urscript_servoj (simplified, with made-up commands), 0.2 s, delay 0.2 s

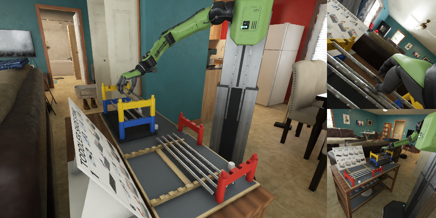R joints -27 66 92 -34 81, 419 -577 201, 22 -21 -95, 81 -51 30, 26, tips 15 26 124, 24 67 126, 6 67 125, -10 40 66. Torso joints 846. Base. Camera 1196 -43 441, -87 -34 -34, -37 93 3
servoj([-0.4780, 1.1547, 1.6139, -0.5854, 1.4207])
rq_move(186)
set_thumb([0.015, 0.026, 0.124])
set_index([0.024, 0.067, 0.126])
set_middle([0.006, 0.067, 0.125])
set_ring([-0.010, 0.040, 0.066])
set_torso([0.846])
set_base([0.000, 0.000, 0.0000])

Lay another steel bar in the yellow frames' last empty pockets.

servoj([-0.5509, 1.2670, 1.7954, -0.8225, 1.6195])
rq_move(184)
set_index([0.023, 0.067, 0.126])
set_ring([-0.010, 0.040, 0.067])
set_base([0.000, 0.000, -0.0002])
